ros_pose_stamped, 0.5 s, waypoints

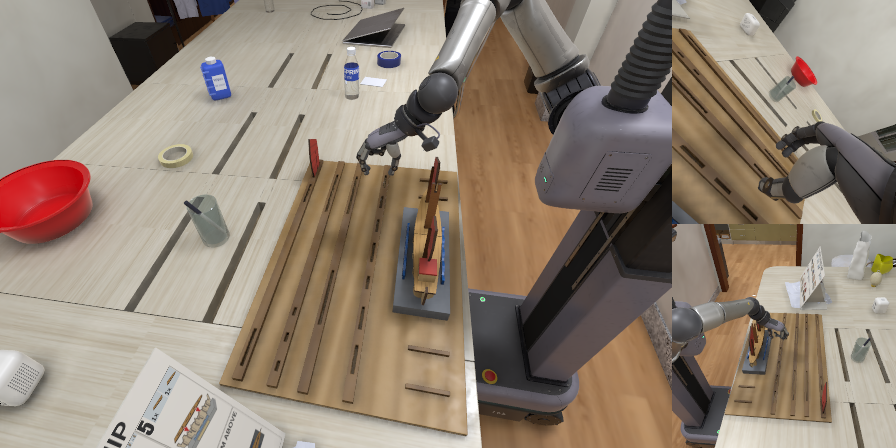R 471 39 216, 1 0 -100, 100 -1 1, 40, tips 13 13 105, 20 66 105, 6 65 105, -8 34 55. Base. Camera 418 669 711, 17 -67 -73, -98 -19 -5
pose: {position: {x: 0.4714, y: 0.0395, z: 0.2158}, orientation: {x: 0.710, y: 0.705, z: 0.004, w: 0.003}}
gripper: {position: 0.0397}
thumb: {thumb_x: 0.0126, thumb_y: 0.0131, thumb_z: 0.1046}
index: {index_x: 0.0205, index_y: 0.0657, index_z: 0.1053}
middle: {middle_x: 0.0056, middle_y: 0.0651, middle_z: 0.1051}
ring: {ring_x: -0.0082, ring_y: 0.0336, ring_z: 0.0552}
base: {forward: 0.0000, left: 0.0000, turn_left: 0.000}

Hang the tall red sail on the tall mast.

pose: {position: {x: 0.6184, y: -0.1112, z: 0.1906}, orientation: {x: 0.710, y: 0.705, z: 0.003, w: 0.002}}
gripper: {position: 0.0400}
thumb: {thumb_x: 0.0128, thumb_y: 0.0127, thumb_z: 0.1045}
index: {index_x: 0.0204, index_y: 0.0657, index_z: 0.1052}
middle: {middle_x: 0.0055, middle_y: 0.0652, middle_z: 0.1050}
ring: {ring_x: -0.0082, ring_y: 0.0335, ring_z: 0.0547}
base: {forward: 0.0000, left: 0.0001, turn_left: 0.000}
